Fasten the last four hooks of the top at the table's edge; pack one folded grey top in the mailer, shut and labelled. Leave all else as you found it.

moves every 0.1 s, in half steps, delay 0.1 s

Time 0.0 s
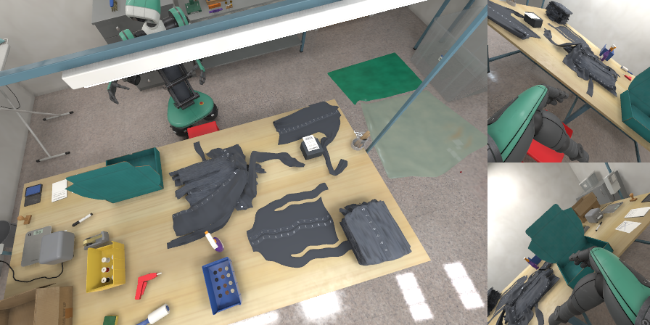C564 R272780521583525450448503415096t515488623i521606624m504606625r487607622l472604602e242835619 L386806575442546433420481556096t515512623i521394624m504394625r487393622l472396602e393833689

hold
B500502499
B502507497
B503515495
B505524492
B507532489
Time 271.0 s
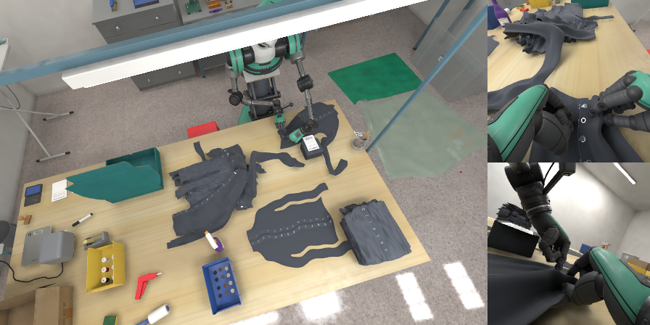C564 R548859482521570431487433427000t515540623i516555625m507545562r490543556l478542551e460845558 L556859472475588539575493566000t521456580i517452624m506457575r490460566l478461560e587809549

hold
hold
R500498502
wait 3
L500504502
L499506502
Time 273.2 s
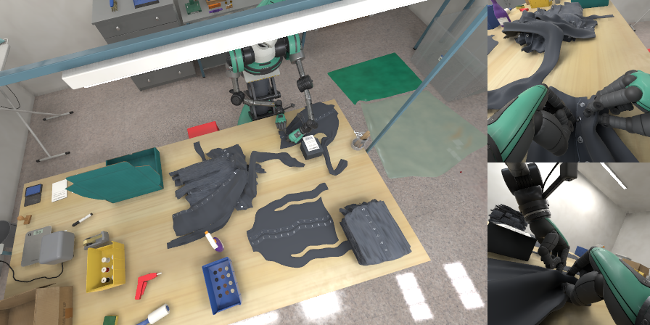C564 R549858480517566427483429431000t515540623i516555625m507545562r490543556l478542551e463845558 L555861472474589539575493566000t521456580i517453624m506457575r490460566l478461560e587810550

R501500496515498504500 L500502502500496500500
R501500494522498507500 L502502501500494500500i500503499
R501500494524498506500 L502502501502494500500i501503499
R501500494524498506500 L502500501500494500500
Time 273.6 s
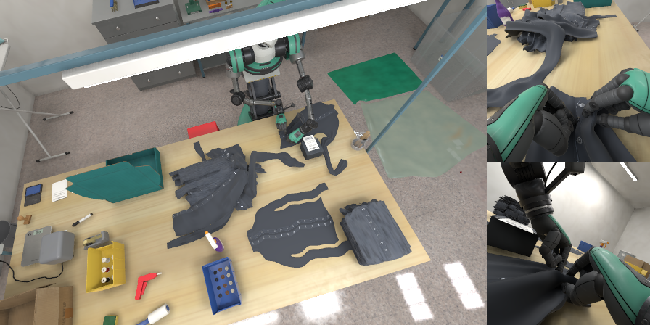C564 R549859480515575435486437424000t515540623i516555625m507545562r490543556l478542551e464845558 L555861472473589538573493568000t521456580i518457623m506457575r490460566l478461560e587812551

R501500494524498506500 L500500502500494500500i500502499
R501500494523498509500 L500500502500494500500
R501500496523500509500e515492484 L500500500500494500500
R499500496523500509500 L500500500500494500500
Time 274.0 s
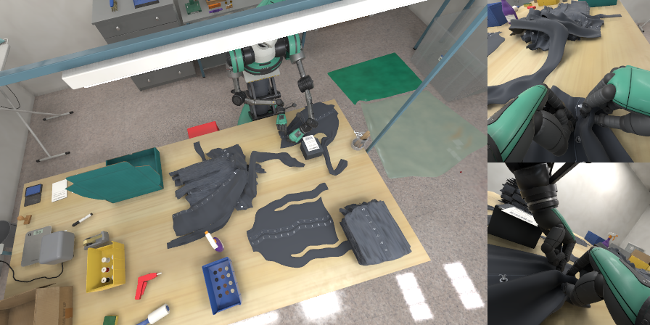C564 R549859479512585448490449414000t515540623i516555625m507545562r490543556l478542551e466845557 L555861472472588537570493571000t521456580i518458622m506457575r490460566l478461560e589814552

R499500496523498511500 L500500500500494502500
R501498494523498511500 L502500501500494502500
R501500494523500509500
R501502496516500506500 L500500502500498500500
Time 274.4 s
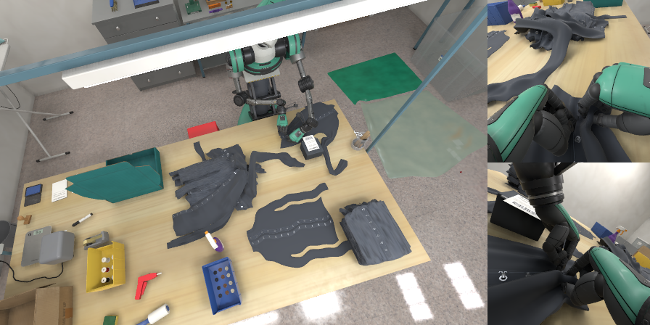C564 R549860479508592461493461408000t515540623i516555625m507545562r490543556l478542551e470843554 L555861472470588536568493573000t521456580i518459622m506457575r490460566l478461560e590816554

L498500500500498500500
hold
R498500500
hold
L500500500
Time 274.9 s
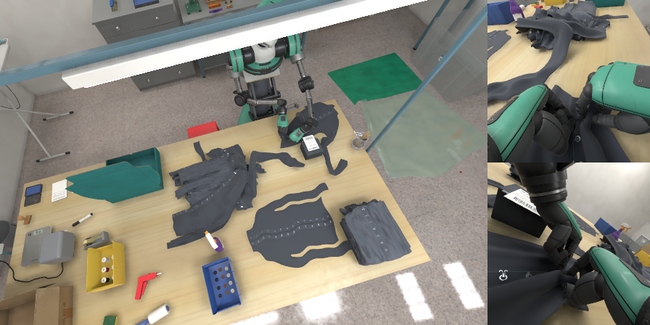C564 R549860479505594467494468406000t515540623i516555625m507545562r490543556l478542551e472842553 L555861472469588536567493574000t521456580i518459622m506457575r490460566l478461560e590817554

R500500500
R500500500502500500500 L500502500
R500502500504500501500
R501502498509500502500
R501502496511500502500
R501502498509498502500
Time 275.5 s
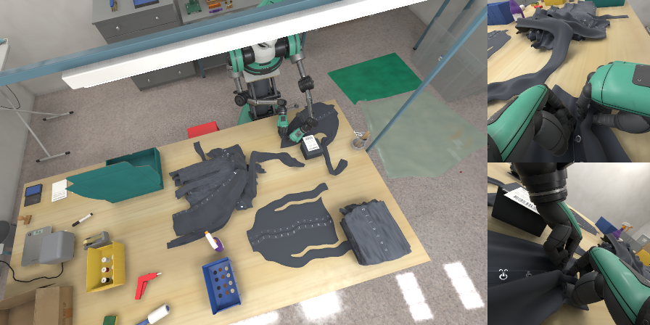C564 R549860479505595469494469405000t515540623i516555625m507545562r490543556l478542551e472842552 L555862472469588536567493574000t521456580i518459621m506457575r490460566l478461560e590816554

R500502500
R500502500502500501500
hold
hold
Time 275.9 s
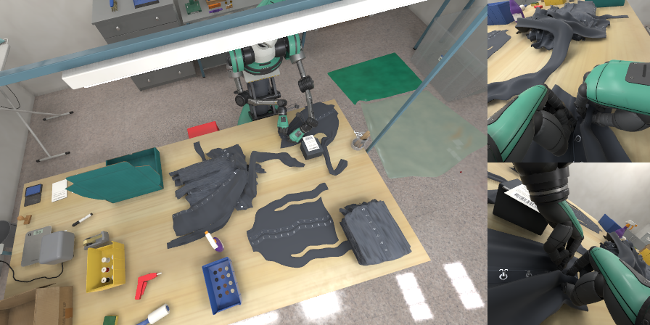C564 R549860479504596473495474404000t515540623i516555625m507545562r490543556l478542551e473841552 L555862472469588536567493574000t521456580i518459621m506457575r490460566l478461560e590816554

L501494498500504500500
L504488493500510498500
L505486488500516498500i500501500
L503488487500520498500i499496502
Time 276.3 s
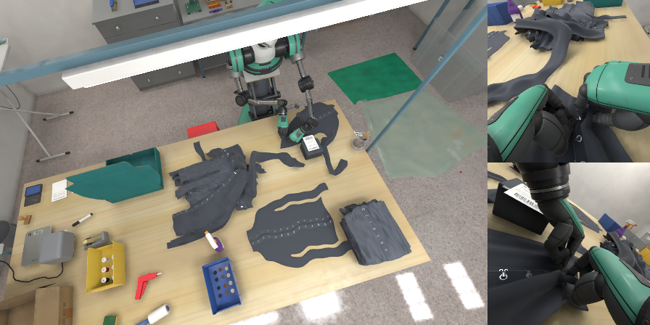C564 R549860479504596474495474404000t515540623i516555625m507545562r490543556l478542551e474841552 L556861472471588537569493572000t521456580i518459622m506457575r490460566l478461560e589814553

L500492492500514500500i499494503
hold
hold
hold
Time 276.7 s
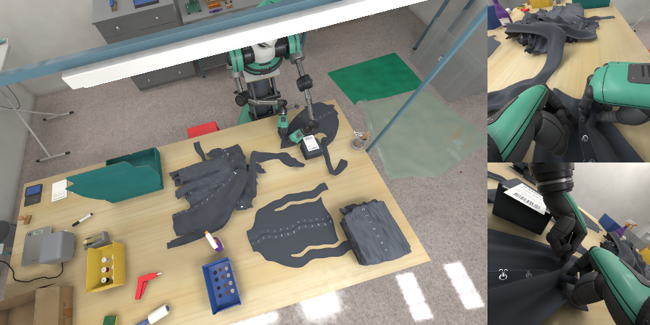C564 R549860479504596474495474404000t515540623i516555625m507545562r490543556l478542551e474841552 L556859470474588539575493566000t521456580i518454624m506457575r490460566l478461560e585806548

L503496503500492500500
L504492509500486500500i500498501
L504492517500482500500
L501492520500482502500
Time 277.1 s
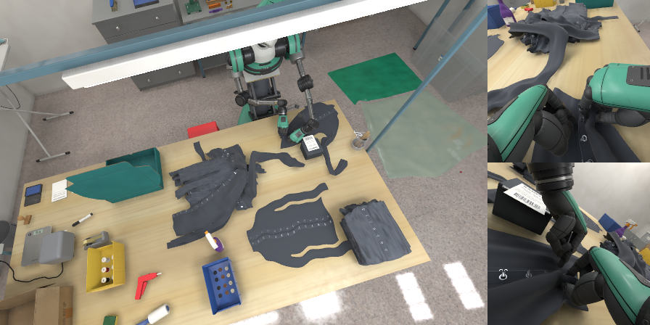C564 R549860479504596474495474404000t515540623i516555625m507545562r490543556l478542551e474841552 L556859471473588538573493568000t521456580i518454624m506457575r490460566l478461560e588811550

L498498519500486502500
L499502513500490502500
L498506507
L499508502500498500500
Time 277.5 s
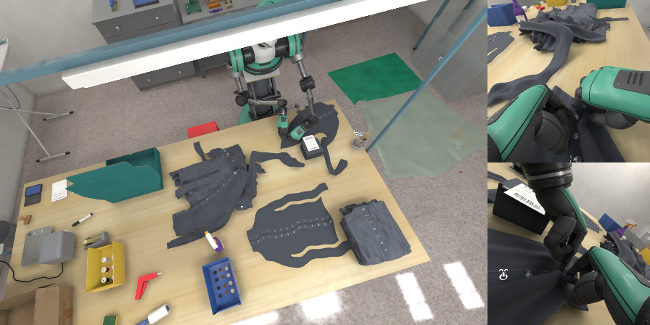C564 R549860479504596474495474404000t515540623i516555625m507545562r490543556l478542551e473841552 L556858474469588535565493576000t521456580i518452625m506457575r490460566l478461560e593819557

L500510498
L500510498
L499508496
L499506496
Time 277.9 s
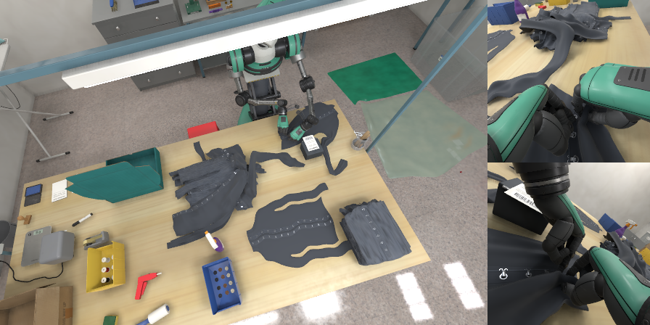C564 R549860479504596474495474404000t515540623i516555625m507545562r490543556l478542551e474841552 L556860474468588534564493577000t521456580i518452625m506457575r490460566l478461560e593820558

hold
Li499500500
hold
Li499499500
hold
L500500500
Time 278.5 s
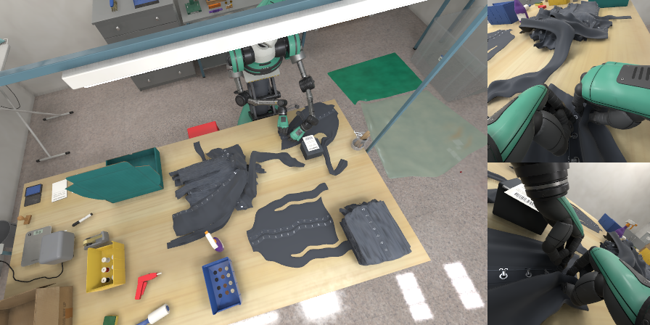C564 R549860479504596474495474404000t515540623i516555625m507545562r490543556l478542551e473841552 L556860474468588534564493576000t521456580i517453624m506457575r490460566l478461560e593819557

L498496500
L496496501500498500500i499497501
L492498502
L492502502500498500500i500498501
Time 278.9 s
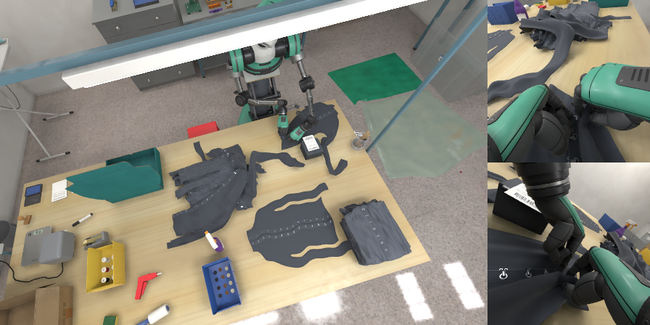C564 R549860479504596474495474404000t515540623i516555625m507545562r490543556l478542551e473841552 L556860474468588534564493577000t521456580i517454624m506457575r490460566l478461560e593819557

L494506499500498500500
hold
hold
Li499498501
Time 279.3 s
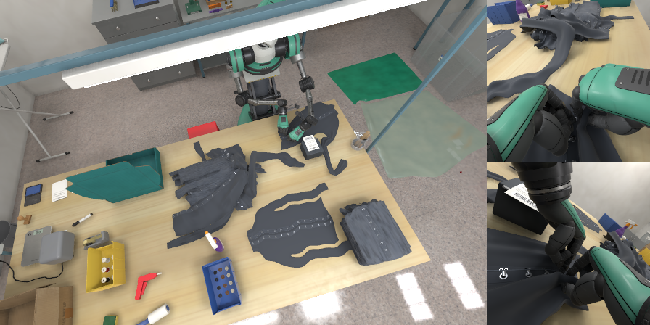C564 R549860479504596474495474404000t515540623i516555625m507545562r490543556l478542551e473841552 L555861474468588534563493578000t521456580i518453624m506457575r490460566l478461560e592820558

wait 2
L500496498500504500500i499497501
L501490496500508500500
L502490489500514500500i499496501
L502496483500518500500
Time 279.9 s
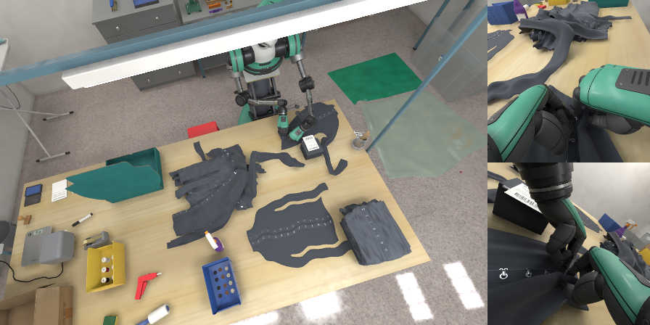C564 R549860479504596474495474404000t515540623i516555625m507545562r490543556l478542551e473841552 L555860474468588535565493576000t521456580i517452624m506457575r490460566l478461560e592819557

L501500479500520498500i499500500
L501500479500518498500i500499500
L501498487500512498500i500499500
hold
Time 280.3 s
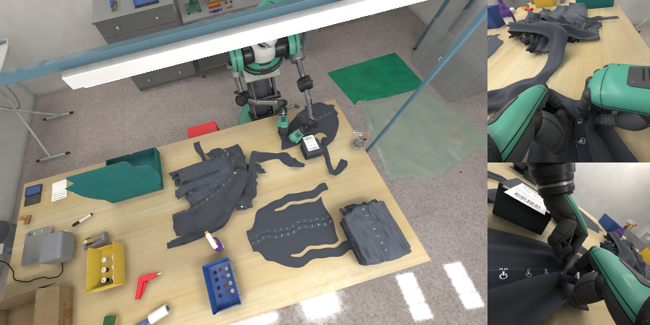C564 R549860479504596474495474404000t515540623i516555625m507545562r490543556l478542551e473841552 L555860470473588539574493567000t521456580i517452625m506457575r490460566l478461560e586808548

Li500501500
Li500503499
Li500501500
L500502500
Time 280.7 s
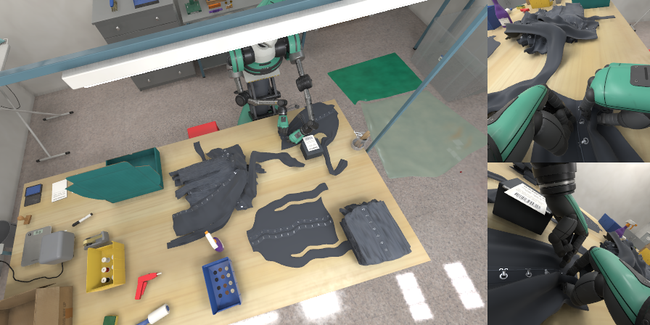C564 R549860479504596474495474404000t515540623i516555625m507545562r490543556l478542551e473841552 L555859470475589539575493566000t521456580i517453624m506457575r490460566l478461560e584806547

L500506500
L500508500
L501510498
R500500500 L501508498
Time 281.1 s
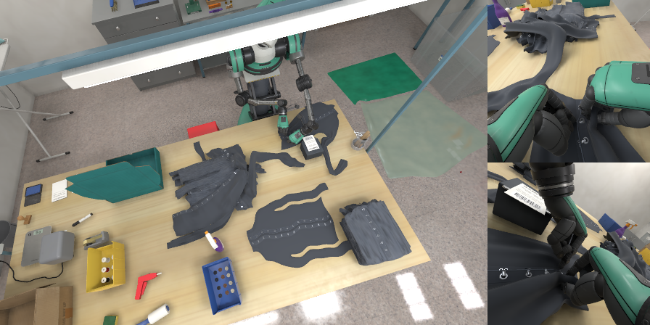C564 R549860479504596474495474404000t515540623i516555625m507545562r490543556l478542551e473841552 L556860470475589539575492566000t521456580i517452624m506457575r490460566l478461560e584805547

R502498500 Li500499500
R502498500 L500504502
R502498500
L499502504
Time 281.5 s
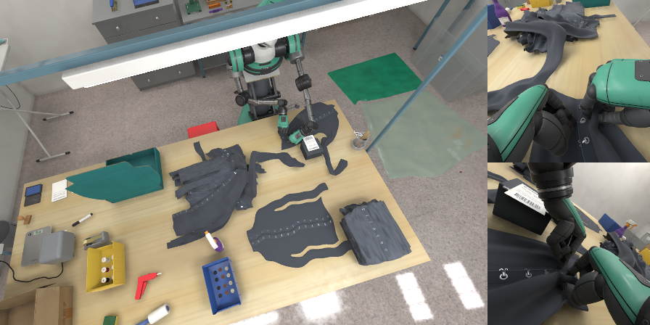C564 R549860479504596474495474404000t515540623i516555625m507545562r490543556l478542551e474841552 L556861469475589539575493566000t521456580i518454624m506457575r490460566l478461560e583804546

L498502507
Li499497501
hold
Li499496501
